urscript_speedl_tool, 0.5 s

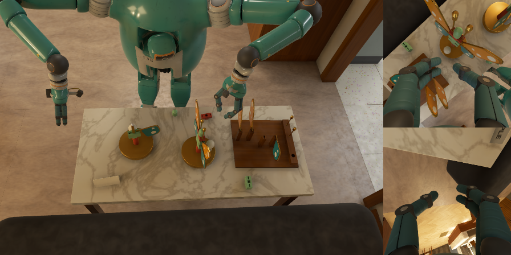R -459 1040 627, -15 91 -40, 34 -33 -88, 35, tips 0 -26 145, 12 26 147, -12 25 147. L 178 936 617, -21 93 -29, -77 3 64, 22, tips 0 20 145, 12 -19 146, -12 -19 146. Base. Camera 1193, 5 86 50, 100 -6 0

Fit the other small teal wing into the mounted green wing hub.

speedl(in_tool([0.000, 0.000, 0.000, 0.00, 0.00, 0.00]), a=5) # right
rq_move(185) # right
set_thumb([0.000, 0.000, 0.000]) # right
set_index([0.000, 0.000, 0.000]) # right
set_middle([0.000, 0.000, 0.000]) # right
speedl(in_tool([-0.113, -0.210, 0.039, 0.19, 0.05, -0.52]), a=5) # left
rq_move(211) # left
set_thumb([0.000, 0.000, 0.000]) # left
set_index([0.000, 0.000, 0.000]) # left
set_middle([0.000, 0.000, 0.000]) # left
set_base([0.000, 0.000, 0.000])
